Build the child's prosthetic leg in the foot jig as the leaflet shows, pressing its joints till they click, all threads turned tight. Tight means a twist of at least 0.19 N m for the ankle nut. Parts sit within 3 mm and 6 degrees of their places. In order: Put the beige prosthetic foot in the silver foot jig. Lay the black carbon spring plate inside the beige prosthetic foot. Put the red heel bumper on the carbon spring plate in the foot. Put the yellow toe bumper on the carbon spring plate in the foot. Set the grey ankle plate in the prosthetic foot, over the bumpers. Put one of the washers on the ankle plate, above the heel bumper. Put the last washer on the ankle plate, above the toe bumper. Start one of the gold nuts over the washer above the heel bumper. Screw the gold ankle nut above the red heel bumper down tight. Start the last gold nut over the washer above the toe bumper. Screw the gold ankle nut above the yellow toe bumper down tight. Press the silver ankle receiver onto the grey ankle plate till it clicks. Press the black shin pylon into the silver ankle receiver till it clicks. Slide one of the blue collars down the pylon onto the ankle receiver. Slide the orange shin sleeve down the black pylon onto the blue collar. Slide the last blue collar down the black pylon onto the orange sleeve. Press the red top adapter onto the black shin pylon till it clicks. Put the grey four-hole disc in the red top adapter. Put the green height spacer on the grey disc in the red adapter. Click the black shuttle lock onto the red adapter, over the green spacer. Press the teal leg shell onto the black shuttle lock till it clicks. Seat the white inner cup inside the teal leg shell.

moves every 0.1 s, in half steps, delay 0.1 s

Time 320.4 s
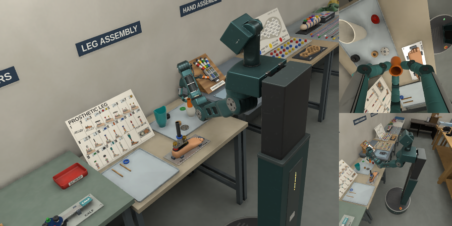C530 R507724659500600500490500401026t500480652i519511652m481511652e527715602

B446500500
B453500500
B462500500
B471500500
B481500500
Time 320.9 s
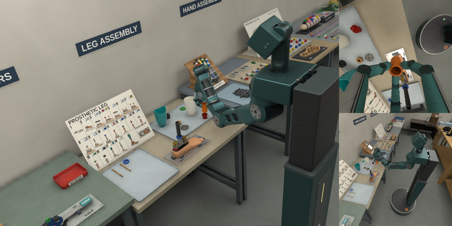C530 R524724642500600501490501401026t500480652i519511652m481511652e544715585

B491500500
hold
hold
hold
hold
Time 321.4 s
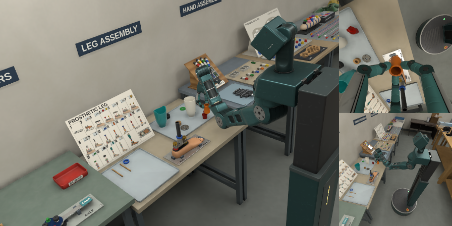C530 R525725641500600500490500401026t500480652i519511652m481511652e546715583

hold
R502496499
R498486501e500486500
R498470501e500468500
R500458500e500458500
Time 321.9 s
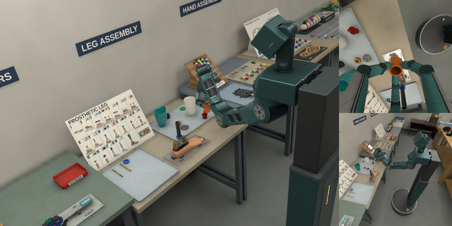C530 R525721641500600500490500401026t500480652i519511652m481511652e546711583

R502460499e502460499
R502470499e502470499
R500488500
hold
hold
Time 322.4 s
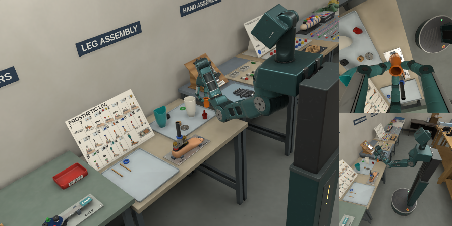C530 R525715641500600500490500401026t500480652i519511652m481511652e546705583

hold
hold
R487498490
R470498480500498500500
R449498466500494500500
R432498454500492500500
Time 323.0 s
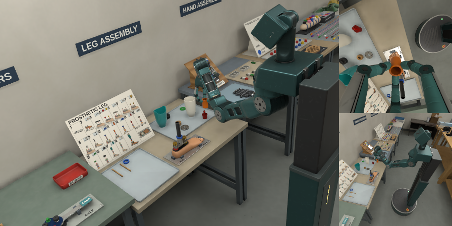C530 R521714638500600500491500400026t500480652i519511652m481511652e542705581

R422498447500492500500
R419498446500492500500
R419498446500492500500
R419498446498492501500
R419498446498492501500
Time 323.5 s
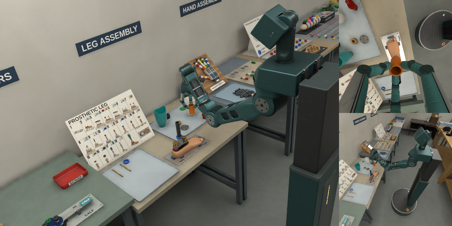C530 R499714623500600501499501400026t500480652i519511652m481511652e529704572

R422498447500492500500
R428498452500494500500
R437498457498494501500
R454498470
R474500482500498500500
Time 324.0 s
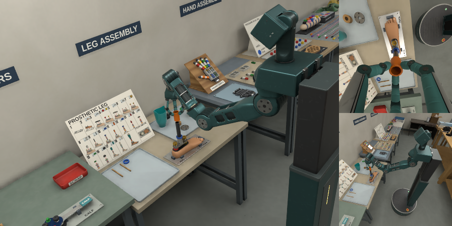C530 R480714610500600500505500400026t500480652i519511652m481511652e520700564

R490500493
hold
R500500500
hold
hold
R510502507
